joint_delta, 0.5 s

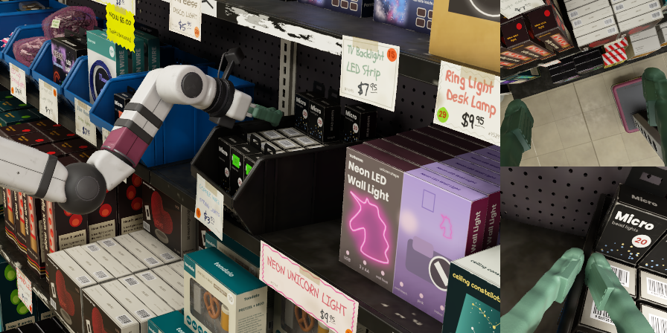R joints 52 23 83 13 -70 -166, 705 -302 146, 91 -1 -41, -2 -100 -1, 3. L joints 46 117 119 -57 92 35, 286 283 259, 43 -4 -90, -7 -100 1, 100. Torso joints 916. Camera -183 -1491 612, 54 76 -36, 82 -57 2

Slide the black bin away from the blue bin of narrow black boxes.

R501499498499503500497 L499499499499501499500
